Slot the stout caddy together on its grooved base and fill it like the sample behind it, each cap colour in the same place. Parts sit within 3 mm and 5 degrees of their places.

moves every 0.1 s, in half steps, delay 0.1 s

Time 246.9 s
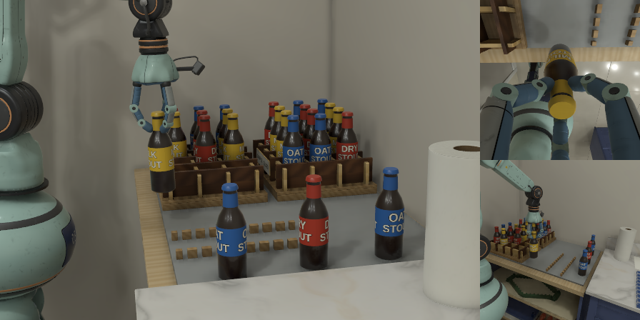C514 R454570601501600499466500406019t500484645i516510645m485509646e376469611

R499464626
R517466627
R528472626
R532478626
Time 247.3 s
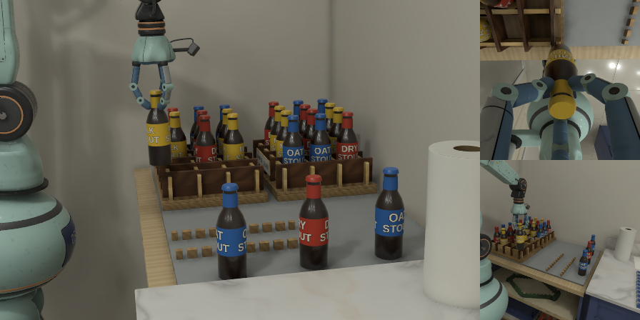C514 R451563627501600499466500406019t500484645i516510645m485509645e372469609

R532492615
R528508597
R518524562
R511532533
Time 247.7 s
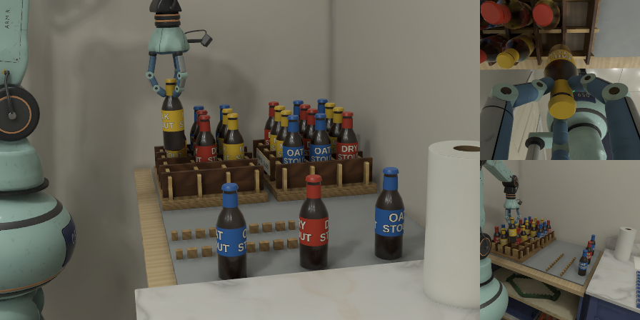C514 R457562652500600500466500406019t500484645i516510645m485509645e385470613

R505520511
R501506502
Rm535478469
hold
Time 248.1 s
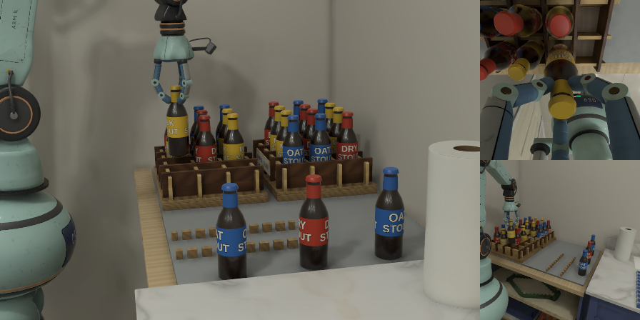C514 R459566656500600501466501406019t500484645i517510645m485509645e388471616

R501500502
R501516502498500501500
R501534502
R503552501497500499500
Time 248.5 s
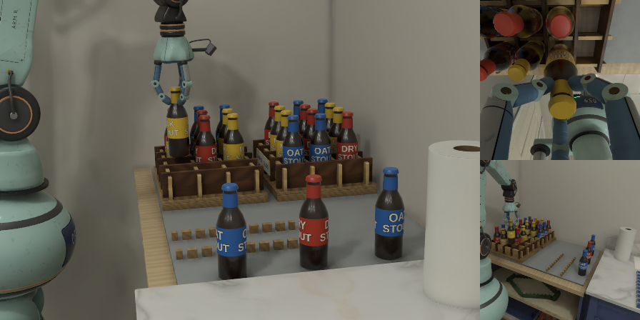C514 R459568656500600500466500406019t500484645i516510645m485509646e389471616

R503558501
R500554500
R498542501500500500500
R498530501
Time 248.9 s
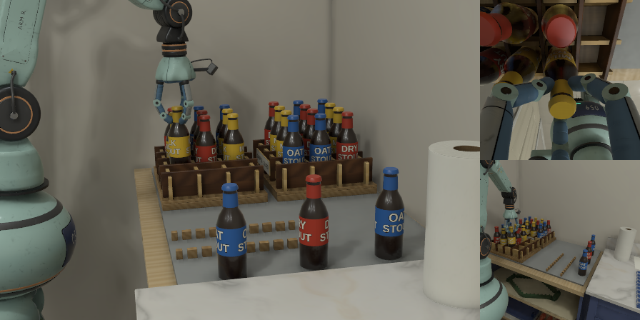C514 R459580656500600499466499406019t500484645i516510645m485509646e395473619

R500520500
R500510500
R499502498
hold
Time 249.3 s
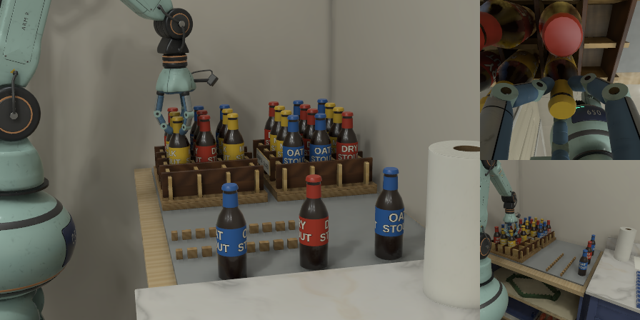C514 R459585656500600499466499406019t500484645i516510645m485509645e397473621

R500498500
R500500500t500523487i471482479m528482479
Rt500508497i489493495m511493495
R500500500t500499500i501500500m499500500
Rt500497500i502502500m497502500
Rt500496500i504502500m496502500
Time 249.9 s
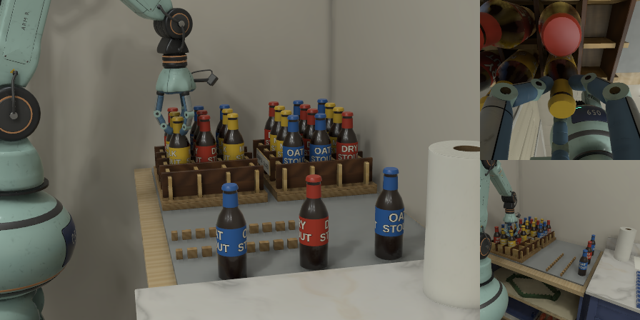C514 R459585656501600499466499406022t500482646i518510646m484510646e397473621

Rt500485500i512507500m487507500
Ri513508500
Rt500490500i508505500m491505500
Ri502501500
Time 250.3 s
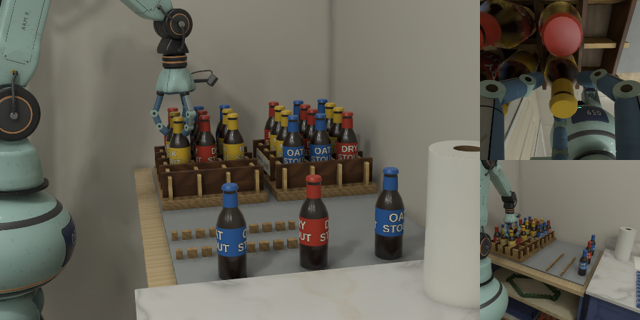C514 R459586656500600499466499406048t500468646i529517646m473516646e397473621

hold
hold
hold
R500484500
R500464500
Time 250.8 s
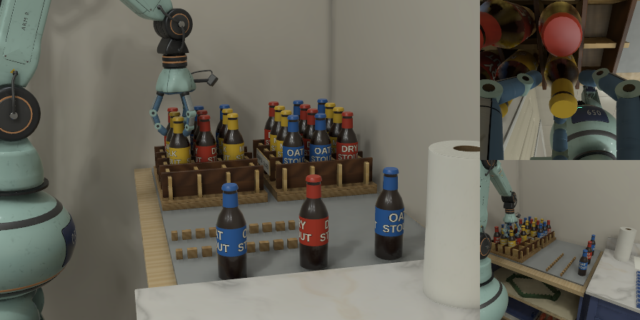C514 R459585656500600499466499406050t500467646i529517646m471517646e397473621

R500442496
R507430486
R523432460
R540444435
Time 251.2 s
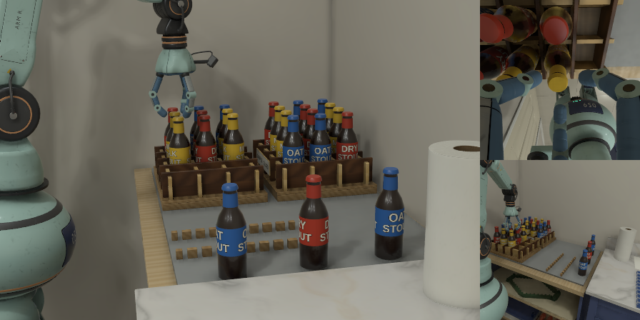C514 R460572654501600499466500406050t500467646i529517646m471517646e392472617

R554462411
R560480397
R564494391497500499500
R567502387
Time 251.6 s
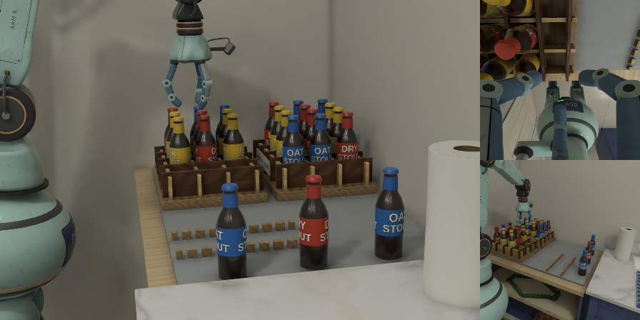C514 R472565634500600500466500406050t500467646i529517646m471517646e392472614

R567508387
R567510387496500497500
R567510387
R566510390
